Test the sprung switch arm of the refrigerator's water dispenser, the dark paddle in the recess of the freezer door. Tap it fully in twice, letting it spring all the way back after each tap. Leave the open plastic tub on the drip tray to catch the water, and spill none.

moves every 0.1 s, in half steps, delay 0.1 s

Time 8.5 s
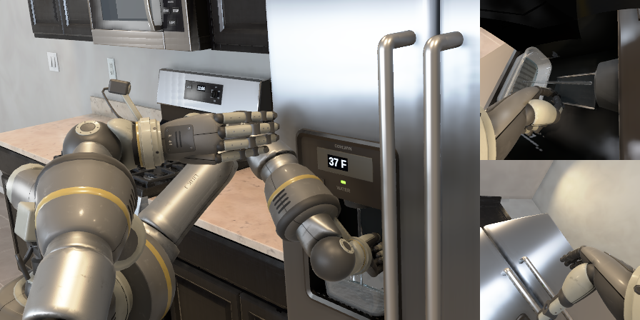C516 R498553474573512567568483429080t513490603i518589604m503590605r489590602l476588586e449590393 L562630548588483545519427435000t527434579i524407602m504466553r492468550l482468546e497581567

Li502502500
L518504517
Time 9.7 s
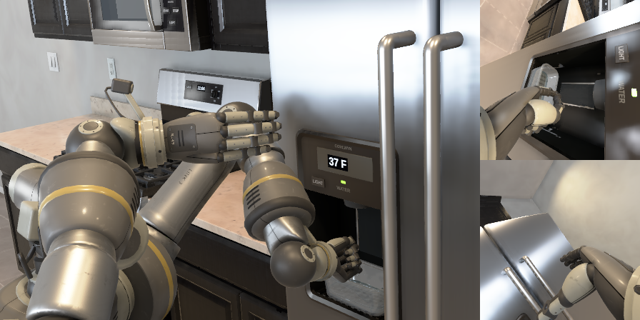C516 R499553475573513567568483429080t513490603i518589604m503590605r489590602l476588586e449590393 L545625534591484538516428432000t527434579i524408602m504466553r492468550l482468546e494573560

L446500456
L461502469
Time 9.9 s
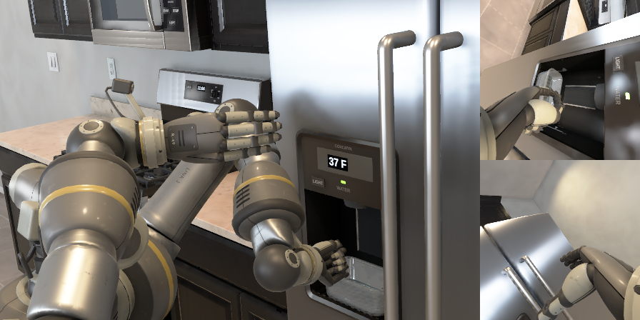C516 R499553475573513567569483429080t513490603i518589604m503590605r489590602l476588586e449590393 L537625529591484538516428432000t527434579i524408602m504466553r492468550l482468546e495571555

L481502486
hold
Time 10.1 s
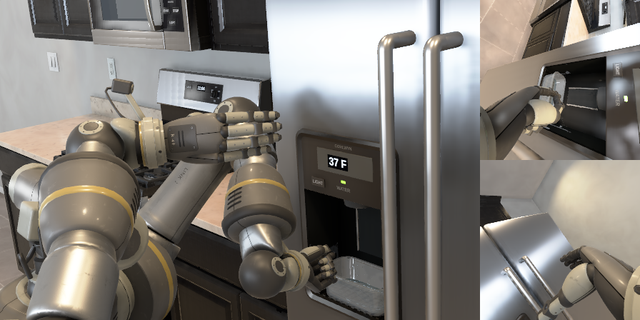C516 R499553475573513567568483429080t513490603i518589604m503590605r489590602l476588586e449590393 L534625526591483538516428432000t527434579i524408602m504466553r492468549l482468546e495571552

hold
hold
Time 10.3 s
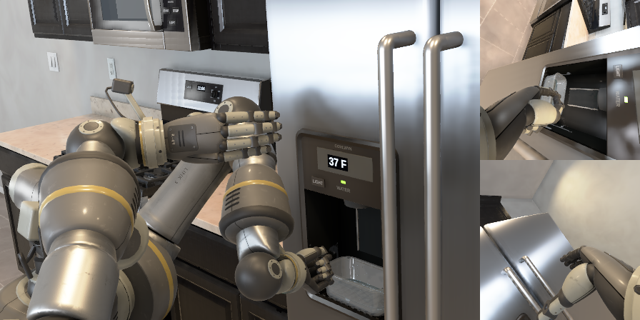C516 R499553475573513567568483429080t513490603i518589604m503590605r489590602l476588586e449590393 L534625526591483538516428432000t527434579i524408602m504466553r492468550l482468546e495571552

L500500500
hold
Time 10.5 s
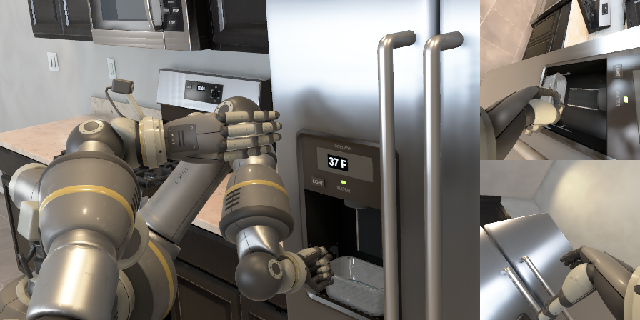C516 R499553475573513567568483429080t513490603i518589604m503590605r489590602l476588586e449590393 L534625526591483538516428432000t527434579i524408602m504466553r492468550l482468546e495571552

hold
hold
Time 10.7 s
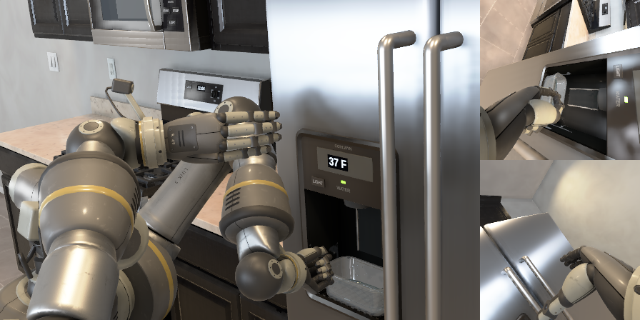C516 R499553475573513567568483429080t513490603i518589604m503590605r489590602l476588586e449590393 L534625526591484538516428432000t527434579i524408602m504466553r492468550l482468546e495571552

hold
hold
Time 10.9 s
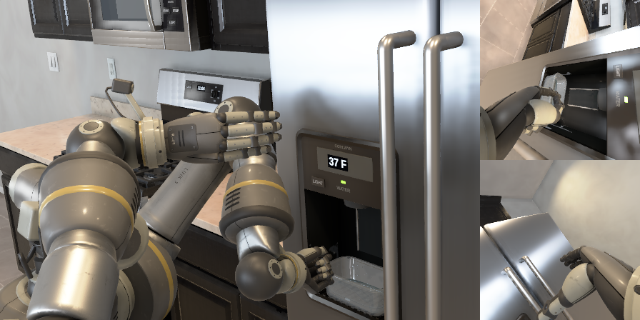C516 R499553475573513567568483429080t513490603i518589604m503590605r489590602l476588586e449590393 L534625526591484538516428432000t527434579i524408602m504466553r492468550l482468546e495571552

hold
hold
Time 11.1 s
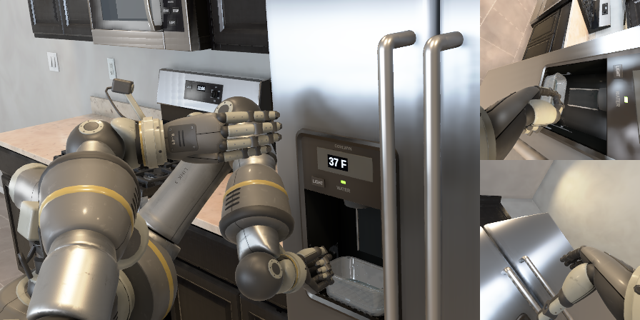C516 R499553475573513567568483429080t513490603i518589604m503590605r489590602l476588586e449590393 L534625526591484538516428432000t527434579i524408602m504466553r492468550l482468546e495571552

hold
hold
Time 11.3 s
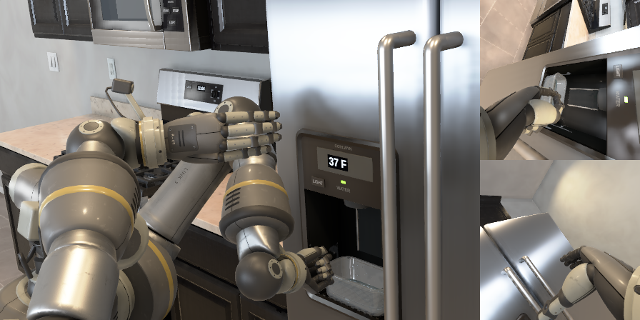C516 R499553475573513567568483429080t513490603i518589604m503590605r489590602l476588586e449590393 L534625526591483538516428432000t527434579i524408602m504466553r492468550l482468546e495571552

hold
hold
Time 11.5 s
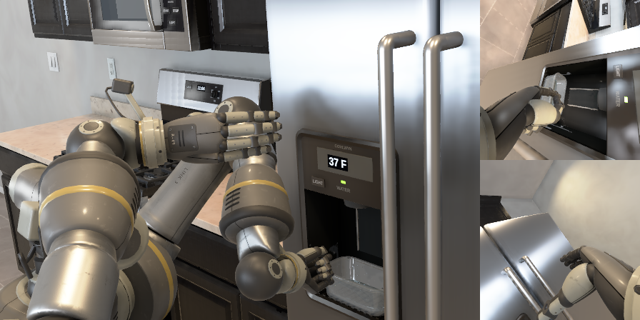C516 R499553475573513567569483429080t513490603i518589604m503590605r489590602l476588586e449590393 L534625526591483538516428432000t527434579i524408602m504466553r492468550l482468546e495571552

done
